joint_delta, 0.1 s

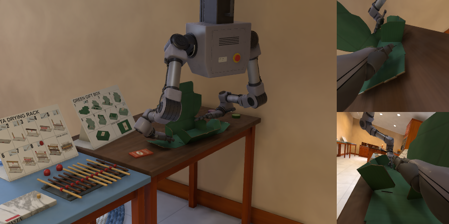R joints -6 15 91 83 -103 -75, 249 -159 826, -42 48 -78, 11 87 48, 30, tips 55 104 74, 30 143 97, 5 154 102, -20 145 97, -45 125 79. L joints -41 26 117 70 -55 -80, 177 228 792, 7 -18 -98, -35 92 -20, 17, tips 55 -104 75, 29 -137 104, 5 -134 119, -20 -147 95, -44 -122 85. Torso joints 551. Base. Camera -1866 1445 1707, 82 -50 -28, -53 -85 0

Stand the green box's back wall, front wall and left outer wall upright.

R501498496496499501499t500500500i500500500m500499500r500500500l501498504 L446565570563547494498i501494494m500505503r500499500l500500500 B500500500
